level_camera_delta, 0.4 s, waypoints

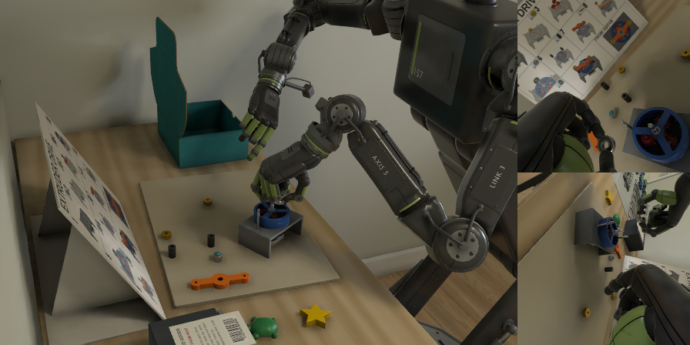R 2 609 1252, -53 84 -11, 21 0 -98, 57, tips 15 -2 124, 15 96 126, 6 43 74, -10 40 66, -21 39 59. L 65 599 984, 0 100 0, 100 0 8, 8, tips 18 -31 106, 18 -62 108, 6 -44 64, -10 -41 58, -22 -41 52. Base. Camera 1529, 2 48 88, 100 -5 0

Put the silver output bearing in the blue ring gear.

R500500501500500500499t500500500m500500500r500500500l501500500 L485508551500508499492t500498499i501504498m500500500r500500500l501501501
